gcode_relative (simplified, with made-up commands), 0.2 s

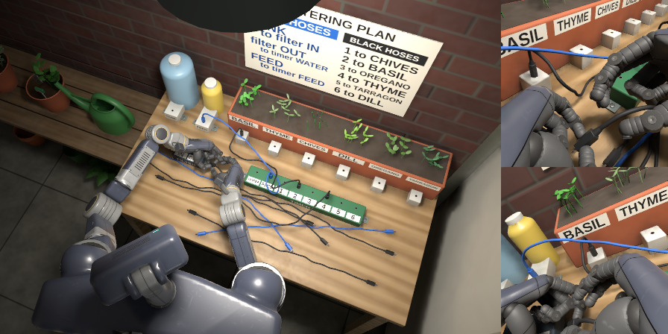R 531 -9 952, 48 71 -51, 81 -58 -5, 28, tips 15 25 124, 24 68 125, 7 68 125, -10 40 66, -21 39 59. L 550 15 898, -44 -43 -79, -69 72 -1, 2, tips 18 -35 106, 19 -57 107, 6 -45 63, -10 -42 56, -22 -42 51. Base. Camera -111 -236 2372, 42 7 -91, 14 -99 -2

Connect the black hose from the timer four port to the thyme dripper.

T1 G91 G1 X2.7 Y4.1 Z-1.4 A0.1 B-0.2 C0.0 S28.2
T2 G91 G1 X-0.7 Y0.3 Z1.3 A-2.3 B2.6 C1.1 S0.0
